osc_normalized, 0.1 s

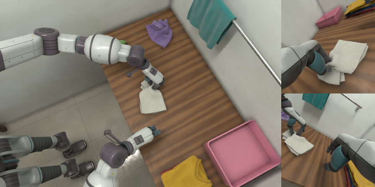R 588 -159 132, 31 7 -95, 95 -2 30, 45, tips 21 25 153, 30 91 155, 6 91 155. L 756 94 41, 0 -5 -100, -66 75 -3, 7, tips 18 -38 154, 30 -63 155, 5 -66 155. Base. Camera 499 -269 1148, 14 30 -94, 90 -43 0

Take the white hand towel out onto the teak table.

[0.000, 0.000, 0.000, 0.000, 0.000, 0.000, 0.23, 0.000, 0.000, 0.000, 0.000, 0.000, 0.000, 0.000, 0.000, 0.000, 0.000, 0.000, 0.000, 0.000, 0.000, 0.000, 0.35, -0.001, 0.060, 0.005, -0.001, -0.052, 0.000, 0.003, -0.038, -0.004, 0.000, 0.000, 0.000]
